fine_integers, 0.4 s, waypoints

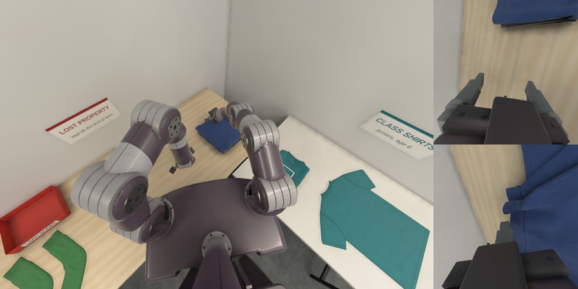R 667 -87 846, 55 35 -76, -64 -41 -65, 0. L 380 91 929, 57 7 -82, -71 -47 -53, 92. Base. Camera 8 -12 1658, 47 -9 -88, -18 -98 0
66702,-8661,84579,-21828,11860,-4455,0,37957,9100,92857,-23294,13611,-6734,9167,0,0,0

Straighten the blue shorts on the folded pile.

68020,-10456,83692,-21831,11865,-4443,0,38206,10832,92988,-23863,14054,-6589,9167,8,-12,1
